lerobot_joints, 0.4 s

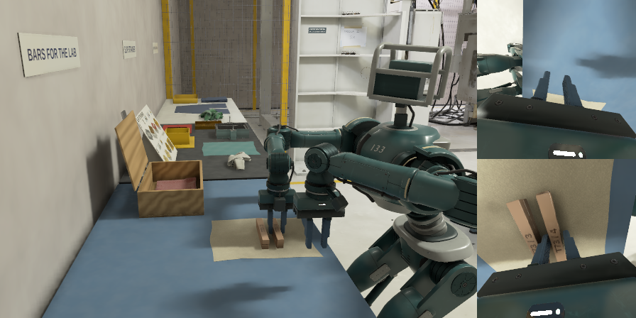R joints 93 5 -91 88 -87 89 -6, 417 60 27, 1 -1 -100, -100 2 -1, 26. L joints 127 71 -113 119 -74 95 -43, 370 312 112, 1 0 -100, 100 0 1, 26. Torso joints 248. Base. Camera 633 1145 563, -9 -96 -28, -100 9 0
{"right_j1.pos": 93.0, "right_j2.pos": 4.6, "right_j3.pos": -91.3, "right_j4.pos": 87.8, "right_j5.pos": -87.4, "right_j6.pos": 89.4, "right_j7.pos": -5.5, "right_grip.pos": 24, "left_j1.pos": 127.1, "left_j2.pos": 70.9, "left_j3.pos": -113.2, "left_j4.pos": 119.3, "left_j5.pos": -74.4, "left_j6.pos": 94.6, "left_j7.pos": -43.4, "left_grip.pos": 24, "t1.pos": 247.6, "forward.pos": 0.0, "left.pos": 0.0, "turn_left.pos": 0.0}

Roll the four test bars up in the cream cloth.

{"right_j1.pos": 93.5, "right_j2.pos": 4.6, "right_j3.pos": -90.9, "right_j4.pos": 87.8, "right_j5.pos": -87.0, "right_j6.pos": 89.8, "right_j7.pos": -5.7, "right_grip.pos": 24, "left_j1.pos": 127.1, "left_j2.pos": 70.9, "left_j3.pos": -113.2, "left_j4.pos": 119.3, "left_j5.pos": -74.4, "left_j6.pos": 94.5, "left_j7.pos": -43.4, "left_grip.pos": 24, "t1.pos": 247.6, "forward.pos": 0.0, "left.pos": 0.0, "turn_left.pos": 0.0}
